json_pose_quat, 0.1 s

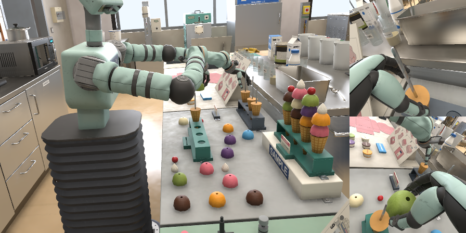R 452 98 1044, -26 27 -93, 71 70 0, 46, tips 13 8 105, 18 66 105, 3 66 105. L 734 350 964, 32 -32 -89, -71 -70 0, 68, tips 13 1 105, 18 -79 105, 3 -79 105. Base. Camera 317 -1215 1398, 1 94 -35, 100 -3 -6
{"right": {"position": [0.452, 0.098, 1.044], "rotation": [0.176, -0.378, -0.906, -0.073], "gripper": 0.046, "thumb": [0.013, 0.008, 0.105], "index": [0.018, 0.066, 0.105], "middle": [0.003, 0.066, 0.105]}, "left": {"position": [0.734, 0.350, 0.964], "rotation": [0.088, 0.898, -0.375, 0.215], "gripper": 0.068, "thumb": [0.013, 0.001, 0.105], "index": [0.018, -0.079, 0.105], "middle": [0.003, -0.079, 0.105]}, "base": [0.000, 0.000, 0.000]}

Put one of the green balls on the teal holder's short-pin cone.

{"right": {"position": [0.439, 0.114, 1.035], "rotation": [0.171, -0.378, -0.907, -0.069], "gripper": 0.031, "thumb": [0.014, 0.023, 0.104], "index": [0.018, 0.058, 0.104], "middle": [0.003, 0.060, 0.104]}, "left": {"position": [0.734, 0.351, 0.963], "thumb": [0.013, 0.001, 0.104]}}
